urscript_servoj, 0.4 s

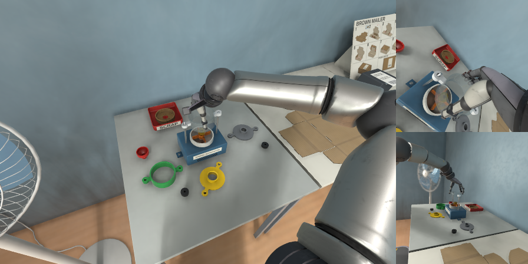R joints 135 59 48 111 -100 -56 54, 530 -204 169, 0 0 -100, 100 -2 0, 81, tips 12 -8 104, 18 88 105, 3 86 105, -11 83 103. Torso joints 628. Base. Head -22 48. Camera 124 -32 580, 62 -26 -74, -38 -92 0
servoj([2.3517, 1.0266, 0.8359, 1.9306, -1.7476, -0.9802, 0.9493])
rq_move(0)
set_thumb([0.012, -0.008, 0.104])
set_index([0.018, 0.088, 0.105])
set_middle([0.003, 0.086, 0.105])
set_ring([-0.011, 0.083, 0.103])
set_torso([0.628])
set_base([0.000, 0.000, 0.0000])
set_head([-0.3904, 0.8318])

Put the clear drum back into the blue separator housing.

servoj([2.2616, 1.0195, 0.7709, 1.9580, -1.8968, -0.8793, 1.0672])
rq_move(38)
set_thumb([0.013, 0.016, 0.108])
set_index([0.016, 0.078, 0.107])
set_middle([0.004, 0.078, 0.106])
set_ring([-0.010, 0.080, 0.103])
set_base([0.000, 0.000, -0.0002])
set_head([-0.3879, 0.8321])
